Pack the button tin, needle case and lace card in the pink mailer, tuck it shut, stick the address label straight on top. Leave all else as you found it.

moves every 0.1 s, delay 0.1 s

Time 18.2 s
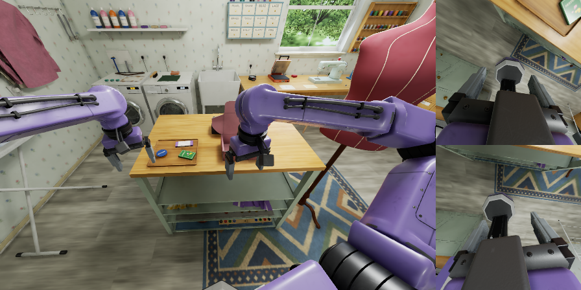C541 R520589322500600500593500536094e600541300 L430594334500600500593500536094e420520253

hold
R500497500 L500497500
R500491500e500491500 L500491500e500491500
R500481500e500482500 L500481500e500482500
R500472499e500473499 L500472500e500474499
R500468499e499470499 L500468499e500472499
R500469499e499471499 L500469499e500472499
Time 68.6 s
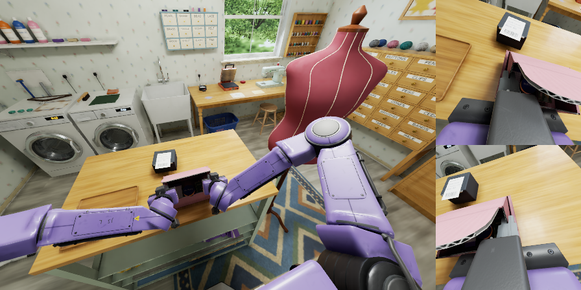C540 R489638354475555579596506527002e569558327 L442638339472555579593494537002e389568267

hold
R500504500503500501500
R500502501
L499502502500500500500
hold
hold
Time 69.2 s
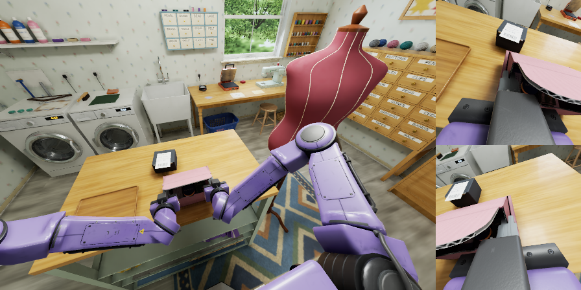C540 R489641354472546585596506528002e566564329 L443640338471545584593494536002e391573269

hold
R500502501500500500526
hold
hold
hold
hold
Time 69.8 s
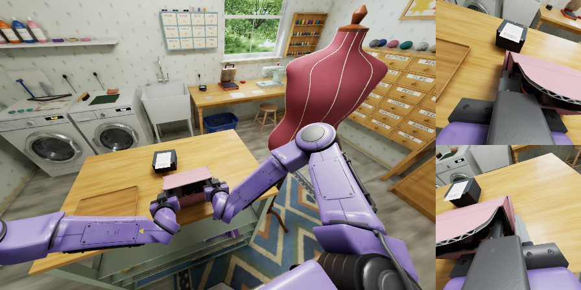C540 R490641354473546585596505528028e566564329 L443641338471546584593494536002e390573268

hold
R505492490
R513485482
R530483484495500498500
R544489495490500496504
R547495507485499494500 L500502501
R539498513482499494505
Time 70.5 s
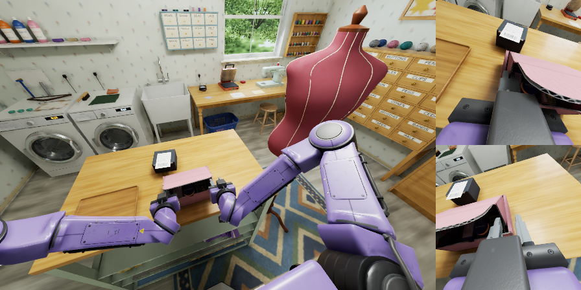C540 R498636349473550583596505528032e576559326 L443641338470546584593494536002e391573269

R525499515480498493500
R513498514478499492505
R505496513477499491500
R501494513476499491505
R499492513476498492500
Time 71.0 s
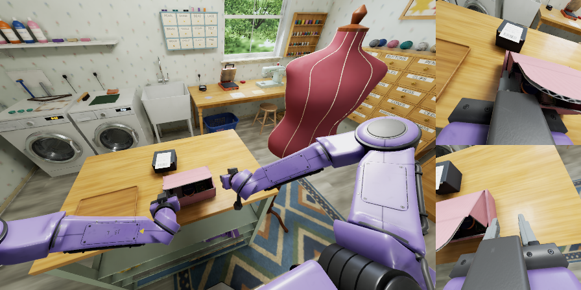C540 R509634354478573565596503529042e590550316 L443641338470546584593495536002e390573269

R499492513476498492505
R499492512476498492500
R499493512476499491505
R497494511476499491500
R496494510476498492504
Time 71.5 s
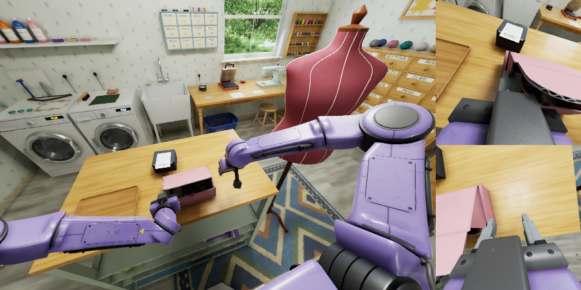C540 R509631359487592536595501530057e585542315 L443641338470546584593495536002e391573269

R493496510478497494500
R491496512481495498503
R486498514487492506500e501516509
R482499517492489513504
R479502518496488519500
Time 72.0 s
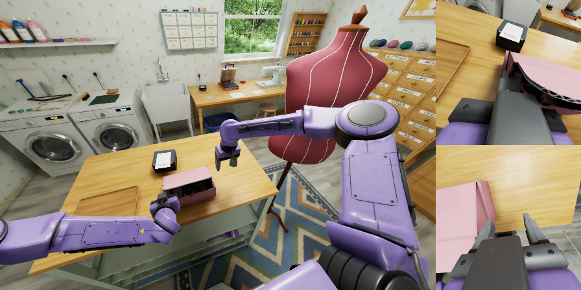C540 R506628363493599508594504535064e576545320 L443641338470546584593495536002e391573269

R477503519498487521503
R475505518498487521500
R473505517499487521503
R472506517498487521500
R472505517498487522503
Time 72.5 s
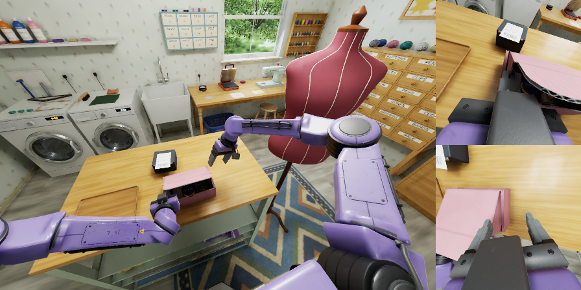C540 R497629370465594499581531551074e579556324 L443641338470546584593495536002e391574269

R473505517498487522500
R473505517499487522504
R473505516499487521500
R474505515499487521503
R474506512498487521500
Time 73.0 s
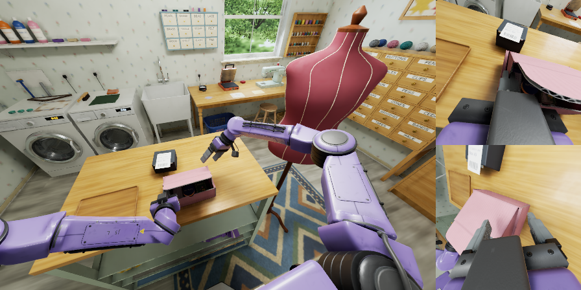C540 R485630376440579487556554563081e576569328 L443641338470546584593495536002e391574269

R474509508498487520500
R468517500499491514500
R463525493499495508500e483520502
R464529486e489514501
R471528484e496512500
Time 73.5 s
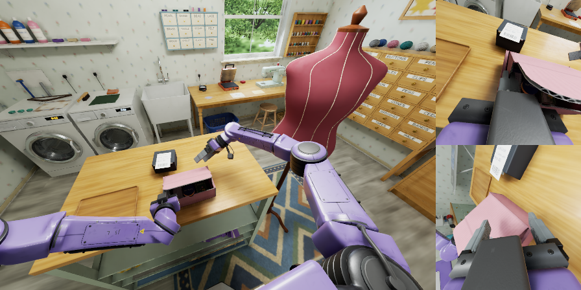C540 R474635377426562474532566568084e565581330 L443641338470546584593494536002e391574268

R483522485
R493516488
R499510493
R501506497
hold
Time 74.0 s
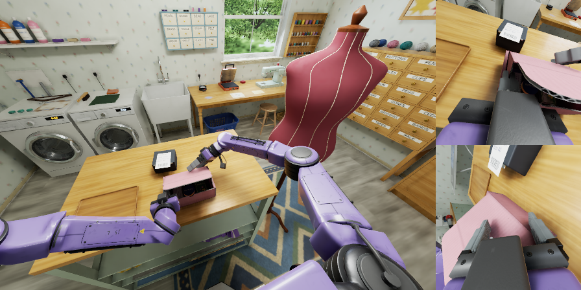C540 R467643371425561474531566568084e564586330 L443641338470546584593494536002e391574269

hold
hold
L499502502500500500526
hold
R499503502
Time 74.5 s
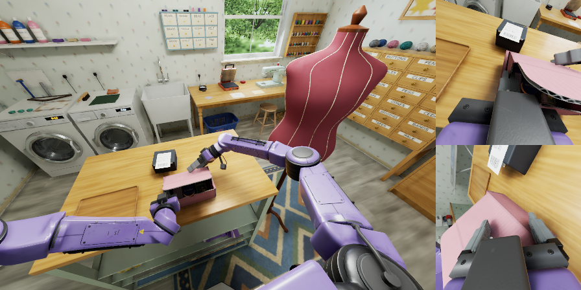C540 R467643370425561474531566568084e564586330 L443641338471546584593494536016e390574269

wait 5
L500502501
hold
hold
L502493490
L504485480
L509476471
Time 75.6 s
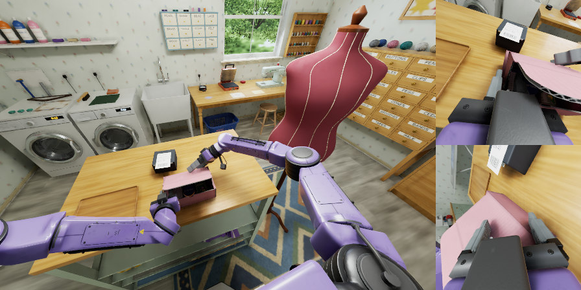C540 R467643370425561474531567568084e564586330 L443641337471546584593494536028e390573268

L516472470499500501489
L530472477498500501500
L543473487496501501492
L553475495494502501500e535494527
L557475499493502501491e539494528
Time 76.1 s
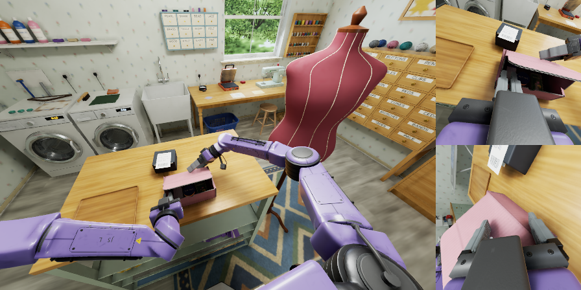C540 R467643370425561474531567568084e564586331 L452630327471547583593495535009e392570269

L558475501493502501500e543491527
L557476504494502501500e546489525
L554476514e547488522
L550478524498501500500e546492519
L541482528e539494514
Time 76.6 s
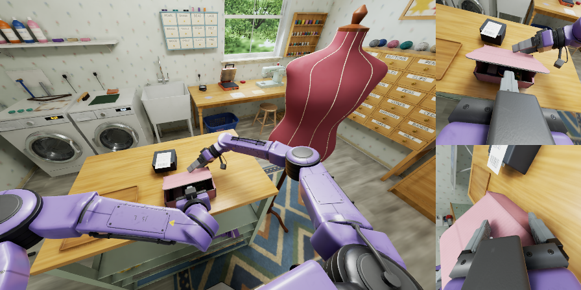C540 R467643370425561474531567568084e564586330 L475618327472554580594500533000e409567280

L531487525e531497510
L518492517
hold
hold
hold
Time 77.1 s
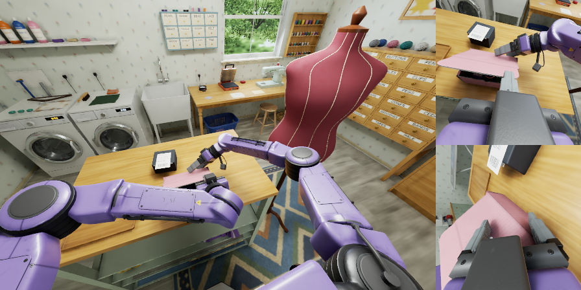C540 R467643370425561474531566568084e564586330 L487613335472555579594500533000e420567284

hold
hold
hold
L499503503
L499504505
L499509505
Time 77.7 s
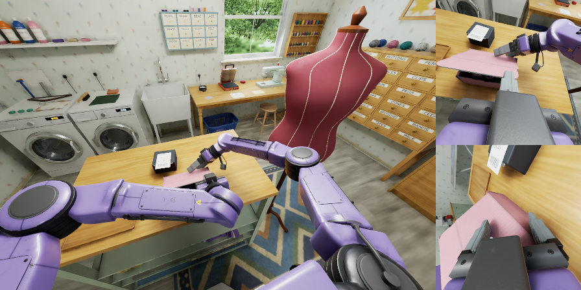C540 R467643370425561474531566568084e564586330 L487613336473554579595500532000e420567284

L500513504
L500516501
L500516501
L499517501
L499517503
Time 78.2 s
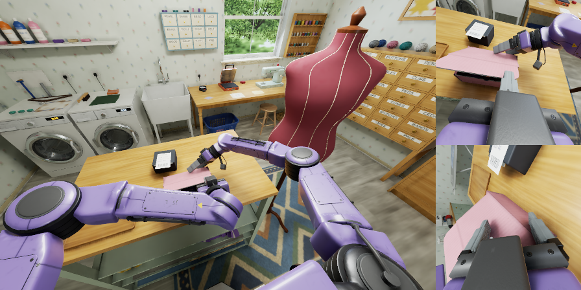C540 R467643371425561475531566568085e564586331 L488617336473554580595500532000e421569285

L498520503e502506501
L498522503e505510502
L497524503
L497525505
L497526507
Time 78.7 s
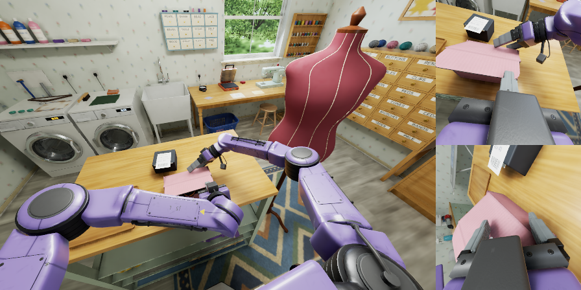C540 R467643371425561475530565569085e564586331 L489623334473554580595500532000e422572285

L496525508
L496523509
L495522510e504510501
L495520512e502511501
L494519514
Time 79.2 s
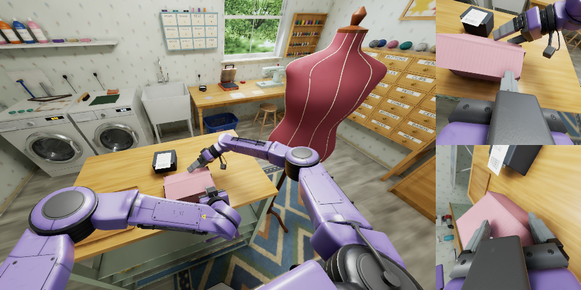C540 R467643371425561475531566569084e564586330 L488632335473554579595500532000e423575285

L493517516
L493515518
L492512519
L493509519
L493506519
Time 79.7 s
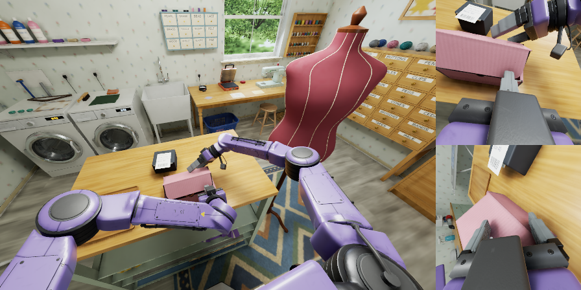C540 R467643371425561475531566568085e564586330 L486638341473555579595500532000e423578285

L493505518
L494503514
hold
hold
hold
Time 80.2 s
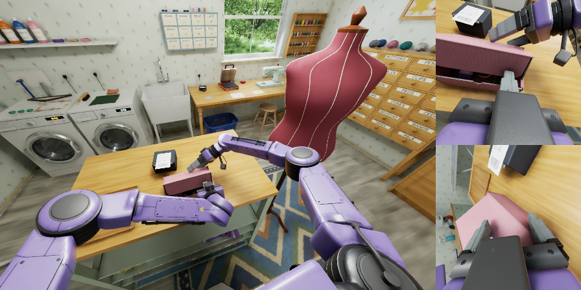C540 R467643371425561475531567568084e564586330 L485639345473554579595500532000e423578285

hold
R500503500502498500500
R500503499504497500500
R501503498506495501500
R501504498507494502500
R502504498508493502500
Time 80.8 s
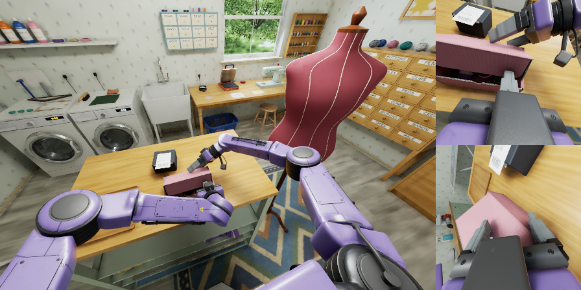C540 R467643370425561475529564571084e565586330 L485639345473554579595500532000e423578285

R502505498508492502500 L499502502
R502506498508492502500 L499504501
R502507498509492502500 L500505499
R502508498509492502500 L500506497
R503508498510492502500 L501506496e501505500
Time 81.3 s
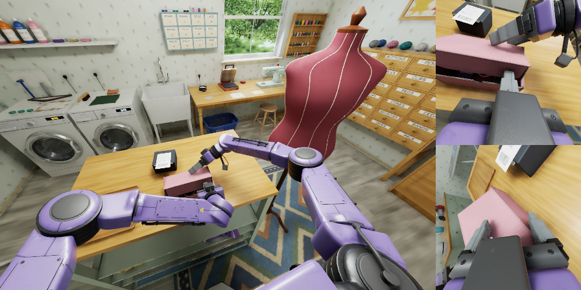C540 R468643369425561475519558579084e566586330 L485639345473554579595500532000e423578286

R503508498509492502500 L501503494
R503508498509493501500 L502501492
R503508499508493501500 L504496487
R502507499508493501500 L506493483
R502506498509493502500 L507487482
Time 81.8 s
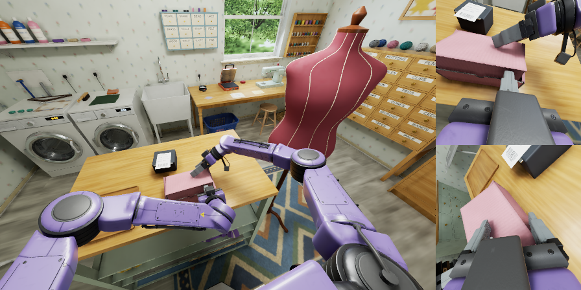C540 R469644368425561475509548587084e568587329 L486639340473554579595500532000e423579285

R503506498510492503500 L505483484
R503506499511492503500 L503478491e501489500
R503507500511491503500 L501475497e497487499
R503507499511491503500 L499474504e497487499
R503508499511490503500 L497474507e498488499
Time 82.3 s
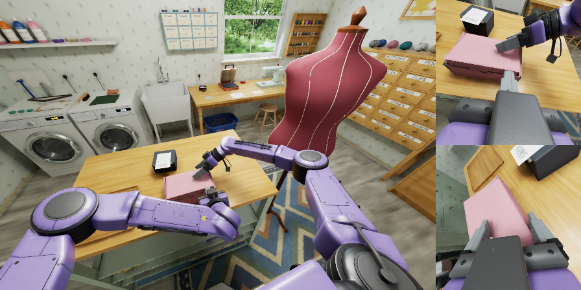C540 R470644366425561475498536593084e570588329 L488631334473554579595500532000e423575286

R503506500511491503500 L497477510
R503507500510492503500e512502496 L497484509
L497491508
hold
L499499504
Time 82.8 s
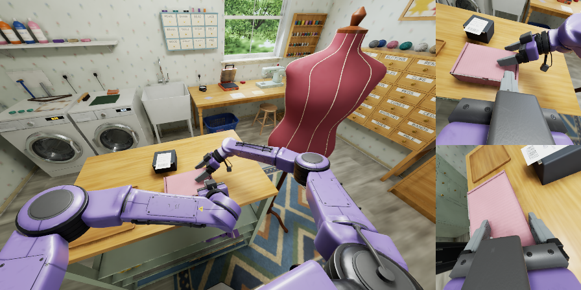C540 R471646366425561474485522596084e572590328 L487622337473554579595500532000e421573285

hold
hold
R505490506 L489502504498504506510
R510478510500501499492 L478503506497508512500
R512473511498505497500 L469503508496512517500
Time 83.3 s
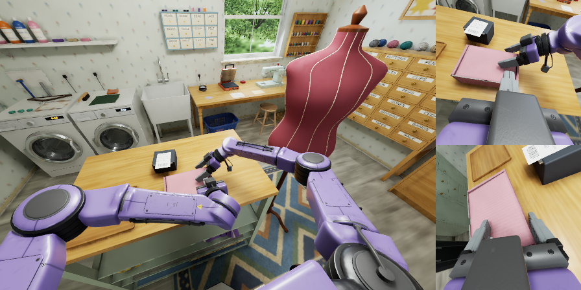C540 R472645366425561474485522596084e572590328 L486621337473554579595503531010e420572284

R511479509495510493485 L466503507495513519504
R510488506492514490500 L465502508495514519500
R510493505490517488492 L465502508495513519504e472489487
R511496504490519488500 L464503509495513519500e473490486
R511497504489519487491 L465503508495513519505e474490485
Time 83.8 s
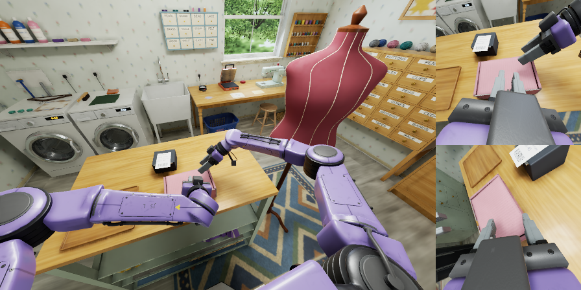C540 R477637368429568481503531595060e577582328 L472622340474552581595530511018e409568280

R512497503490519487500 L465504509495514520500
R512497503489519487491 L466504509495514520505
R512497502490519487500e510478495 L467505511495514520500
R512497503489519487492e508479495 L468505512495513519503
R512497503490519487500e506481496 L469507515495513519500
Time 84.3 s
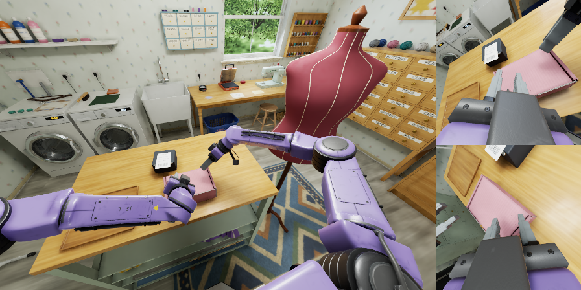C540 R482635369438578489535540584034e579573327 L458623343475551583583556490031e399564274

R512497503489519487491e504479496 L468508517495513519503
R512497502489519487500 L468511520495513519500
R512497502489519487491 L468513523495514519503
R512497502490519487500 L469515526496514519500
R513497502490519487493 L471516528495514520500
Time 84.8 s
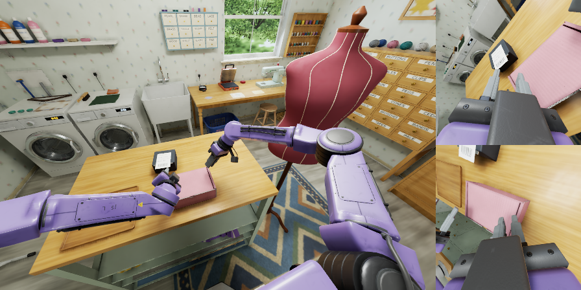C540 R488633369450586492564543564016e578566327 L445626351478550584561574472037e394561269

R513497502490519487500 L472517529495513520500e499498498
R513497501489518488493 L473517530495513520505
R512496501490517488500 L473518530495514519500
R510496501491515490500 L473518530495514519500
R506498502494511493500 L474517528496513518500
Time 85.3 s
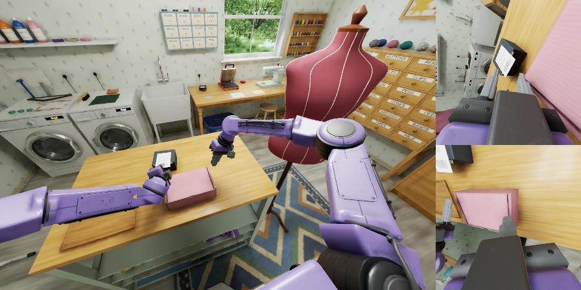C540 R493630369464593490584537539000e575558326 L434632362480550584531585457042e394560269

L478515524496511515500
R501501502 L486510516497507510500
L492506509499504505503
L497503504500501502500
hold
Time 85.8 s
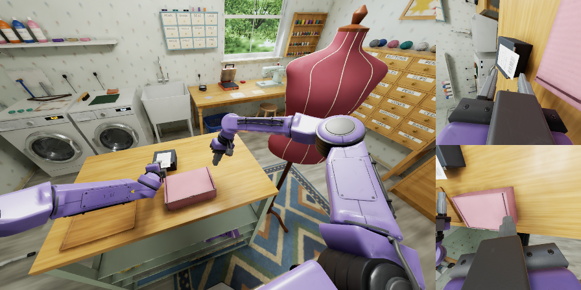C540 R494630369467594489589535531000e573556326 L427636370482550585510587451045e396560271

hold
R499502502
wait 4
L499505509499501500505
L499509517498501499500
L497514524
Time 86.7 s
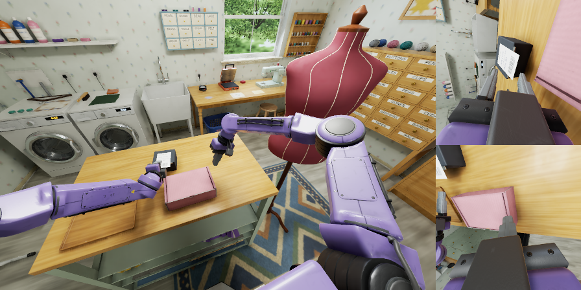C540 R494630369467594489589535531000e573556326 L427637370482550585510587451050e397560271

L496515525
L495516524499500500500
L495514521
L497510514
L498506508
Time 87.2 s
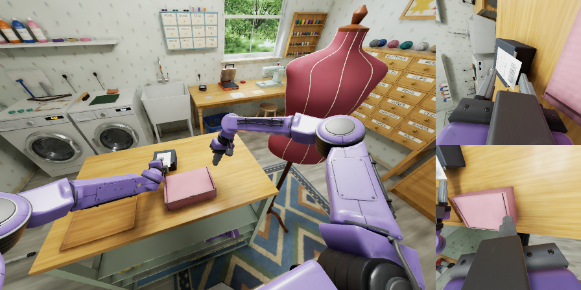C540 R494630369467594489589535531000e573556326 L425642379483552584511586449050e402565276

hold
L499502502500500500460
L500502502500500500460
L500502502500500500461
L500502502
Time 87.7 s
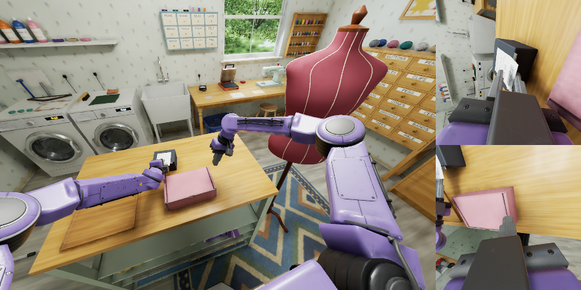C540 R494630369467594489589535531000e573556326 L425643381483552584510586450011e403566277

hold
hold
L499493501
L499482500
L499465499
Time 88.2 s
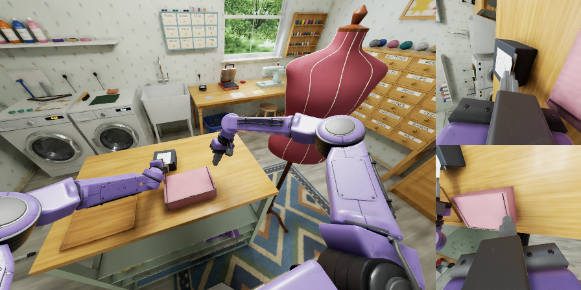C540 R494630369467594489589535531000e573556326 L425643381483552584510586450000e403566276

L503455496
L516454486501498500500e495462485
L532464475502497501500e499468488
L545481465503496501500e504478494
L551495461504495501500e511486501
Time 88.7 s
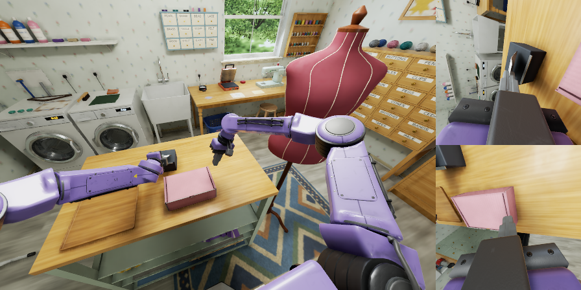C540 R494630369467594489589535531000e573556326 L429626377481551584511586451000e402554273

L555503458504495501500e517493507
L556506457504495501500
L556507457504495501500
L554507458504495501500
L547507464503496501500e531501513
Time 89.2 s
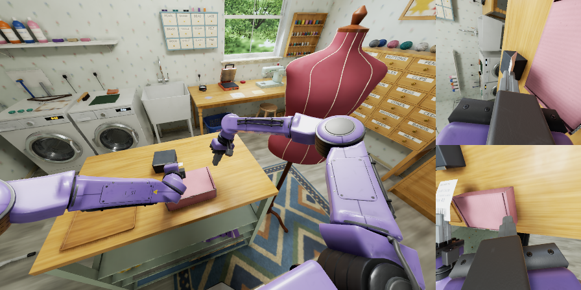C540 R494630369467594489589535531000e573556326 L451625359475546585513589456000e409551275

L536505472502497501500e526502510
L522504484
L510503493501499500500
hold
hold
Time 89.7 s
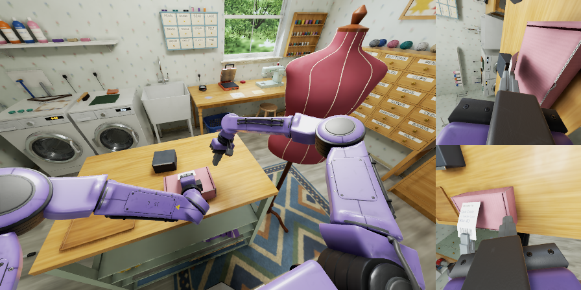C540 R494630369467594489589535531000e573556326 L465626348471543586514590460000e418553280

hold
L499510502
R497502501 L499519502
R486505499 L499524501
R471509496 L500524498
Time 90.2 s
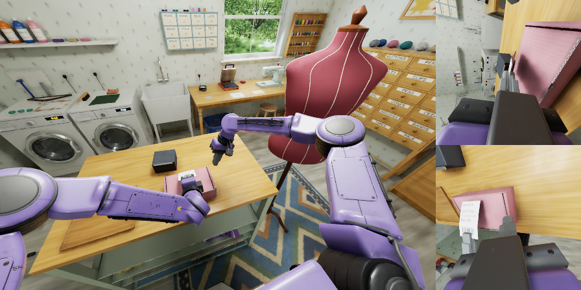C540 R494630369467594489589535531000e573556326 L466628348471542586514591460000e419554281

R455513493e473501507 L501521496
R444515490 L501520494e504510504
R437517489500501499500 L501519494
R437517488 L502519494
R445517490500501500500 L502519495
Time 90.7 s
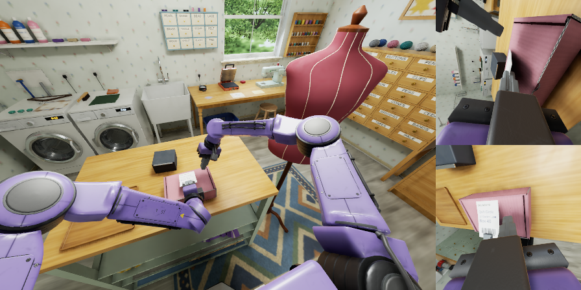C540 R477634365468594488589534531000e560558329 L466637346471542586514591460000e421559283

R458517493 L501519495
R474518497 L501514497
R486519499
R494520501
R498519502 L500502501500500500515
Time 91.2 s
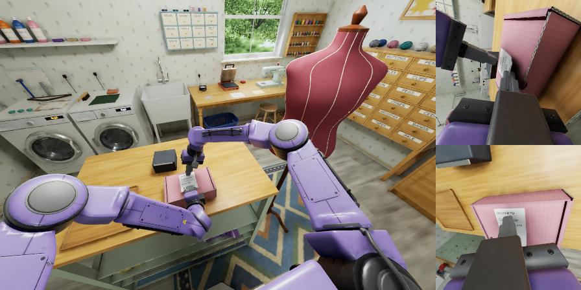C540 R461641362468594489589534530000e546562329 L467643344471542586514591460000e423562284

R499514502 L500499501
L500497501
hold
hold
hold
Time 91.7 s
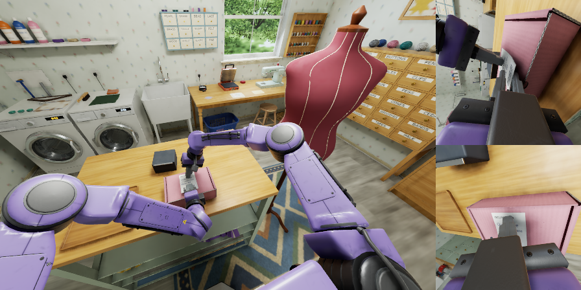C540 R461645362467594489589535530000e544564330 L467642344471542586514591460015e423562284

hold
L499501502
L500501500
L503499490
L505497479499500500500e499495499
